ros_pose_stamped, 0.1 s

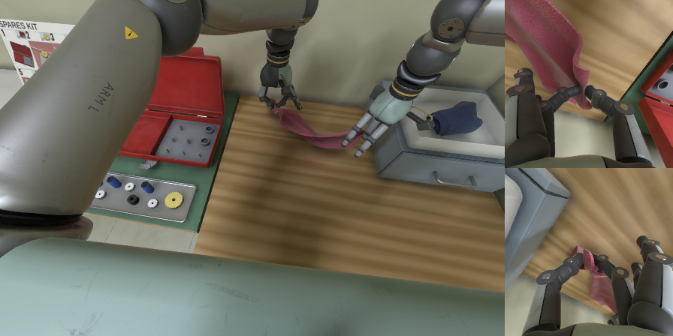R 541 -288 149, 0 0 -100, -68 74 0, 0, tips 0 -15 146, 23 77 145, 0 3 147, -23 77 145. L 654 -2 136, 0 1 -100, -27 96 1, 2, tips 0 1 143, 23 -87 141, 0 -19 144, -23 -84 142. Base. Camera 124 6 585, 52 6 -85, 11 -99 0
right_pose: {position: {x: 0.5411, y: -0.2879, z: 0.1486}, orientation: {x: -0.364, y: 0.931, z: 0.000, w: 0.003}}
right_gripper: {position: 0.0002}
right_thumb: {thumb_x: 0.0000, thumb_y: -0.0152, thumb_z: 0.1462}
right_index: {index_x: 0.0230, index_y: 0.0773, index_z: 0.1449}
right_middle: {middle_x: 0.0000, middle_y: 0.0027, middle_z: 0.1466}
right_ring: {ring_x: -0.0230, ring_y: 0.0772, ring_z: 0.1452}
left_pose: {position: {x: 0.6542, y: -0.0015, z: 0.1360}, orientation: {x: 0.134, y: -0.991, z: -0.006, w: 0.000}}
left_gripper: {position: 0.0023}
left_thumb: {thumb_x: 0.0000, thumb_y: 0.0015, thumb_z: 0.1426}
left_index: {index_x: 0.0230, index_y: -0.0870, index_z: 0.1413}
left_middle: {middle_x: 0.0000, middle_y: -0.0185, middle_z: 0.1437}
left_ring: {ring_x: -0.0230, ring_y: -0.0841, ring_z: 0.1424}
base: {forward: 0.0000, left: 0.0000, turn_left: 0.000}

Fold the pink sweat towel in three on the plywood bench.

right_pose: {position: {x: 0.5695, y: -0.2889, z: 0.1835}, orientation: {x: -0.408, y: 0.913, z: -0.003, w: 0.001}}
right_gripper: {position: 0.0000}
right_thumb: {thumb_x: 0.0000, thumb_y: 0.0213, thumb_z: 0.1235}
right_index: {index_x: 0.0230, index_y: 0.0773, index_z: 0.1448}
right_middle: {middle_x: 0.0000, middle_y: -0.0420, middle_z: 0.1088}
right_ring: {ring_x: -0.0230, ring_y: 0.0773, ring_z: 0.1451}
left_pose: {position: {x: 0.6574, y: 0.0133, z: 0.1794}, orientation: {x: 0.185, y: -0.983, z: -0.006, w: 0.001}}
left_gripper: {position: 0.0000}
left_thumb: {thumb_x: 0.0000, thumb_y: -0.0240, thumb_z: 0.1236}
left_index: {index_x: 0.0230, index_y: -0.0874, index_z: 0.1410}
left_middle: {middle_x: 0.0000, middle_y: 0.0213, middle_z: 0.1206}
left_ring: {ring_x: -0.0230, ring_y: -0.0801, ring_z: 0.1444}
